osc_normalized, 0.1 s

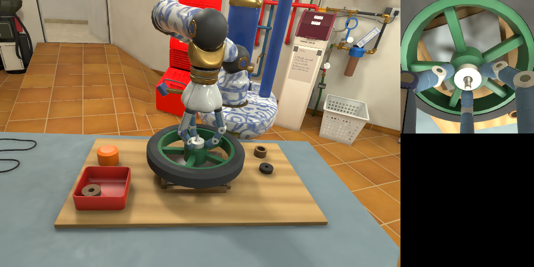R 560 -43 956, -1 0 -100, -86 51 0, 39, tips 0 -28 146, 25 14 146, -23 13 146. Camera 1090 34 1277, -86 -12 -49, -18 98 9

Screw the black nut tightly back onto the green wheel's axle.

[0.000, 0.000, 0.000, 0.000, 0.000, 0.000, 0.36, 0.000, -0.007, 0.003, 0.000, 0.000, 0.000, 0.000, 0.000, 0.000]
